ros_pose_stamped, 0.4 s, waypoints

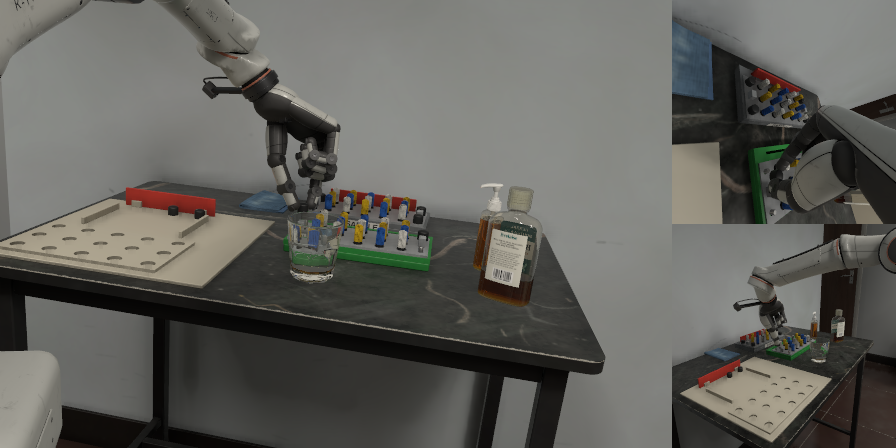R 736 -402 823, -30 -9 -95, 37 -93 -3, 5, tips 21 46 177, 22 82 179, 9 62 98, -14 58 86, -31 57 78. Base. Camera -288 -203 1078, 93 -24 -27, -22 -97 9
pose: {position: {x: 0.7365, y: -0.4022, z: 0.8231}, orientation: {x: 0.969, y: 0.189, z: -0.160, w: 0.015}}
gripper: {position: 0.0048}
thumb: {thumb_x: 0.0214, thumb_y: 0.0460, thumb_z: 0.1769}
index: {index_x: 0.0224, index_y: 0.0820, index_z: 0.1787}
middle: {middle_x: 0.0090, middle_y: 0.0622, middle_z: 0.0976}
ring: {ring_x: -0.0140, ring_y: 0.0577, ring_z: 0.0865}
little: {little_x: -0.0305, little_y: 0.0570, little_z: 0.0780}
base: {forward: 0.0000, left: 0.0000, turn_left: 0.000}

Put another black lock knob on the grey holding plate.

pose: {position: {x: 0.7419, y: -0.4092, z: 0.8153}, orientation: {x: 0.970, y: 0.187, z: -0.157, w: 0.021}}
gripper: {position: 0.0001}
thumb: {thumb_x: 0.0222, thumb_y: 0.0501, thumb_z: 0.1760}
index: {index_x: 0.0227, index_y: 0.0788, index_z: 0.1778}
middle: {middle_x: 0.0090, middle_y: 0.0619, middle_z: 0.0972}
ring: {ring_x: -0.0141, ring_y: 0.0579, ring_z: 0.0861}
little: {little_x: -0.0294, little_y: 0.0569, little_z: 0.0785}
